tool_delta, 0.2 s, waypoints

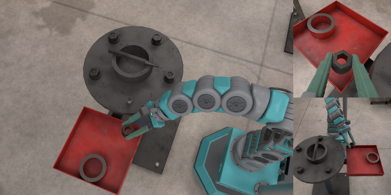R -67 790 209, -71 67 -22, -29 0 96, 37. Camera 1666, -1 92 38, 100 1 0

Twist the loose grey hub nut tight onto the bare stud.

R500520462503500497463
